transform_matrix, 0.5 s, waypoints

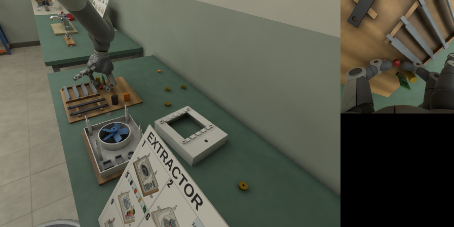R 551 447 10, -12 17 -98, -57 79 21, 23, tips 0 -25 158, 30 125 157, 0 22 160, -30 125 157. Base. Camera 344 -406 511, 48 62 -63, 81 -58 5
matrix: -0.809 -0.575 -0.124 0.551 -0.588 0.792 0.166 0.447 0.003 0.207 -0.978 0.010; gripper: 0.023; thumb: 0.000 -0.025 0.158; index: 0.030 0.125 0.157; middle: 0.000 0.022 0.160; ring: -0.030 0.125 0.157
base: 0.000 0.000 0.000

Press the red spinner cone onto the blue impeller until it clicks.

matrix: -0.809 -0.575 -0.122 0.551 -0.588 0.792 0.167 0.447 0.000 0.207 -0.978 0.010; gripper: 0.012; thumb: 0.000 -0.018 0.158; index: 0.030 0.124 0.157; middle: 0.000 0.015 0.160; ring: -0.030 0.124 0.157
